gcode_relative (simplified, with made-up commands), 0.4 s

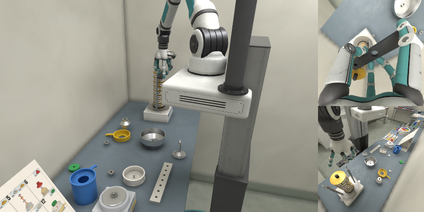R 411 -421 368, 1 1 -100, 99 16 1, 29, tips 0 -26 147, 89 -29 145, 13 17 146, -12 17 146, -97 -31 142. Base. Camera -96 858 749, 35 -84 -41, -92 -39 1

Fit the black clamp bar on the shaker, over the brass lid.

G91 G1 X-10.6 Y-83.2 Z23.9 A0.0 B0.0 C0.0 S13.8
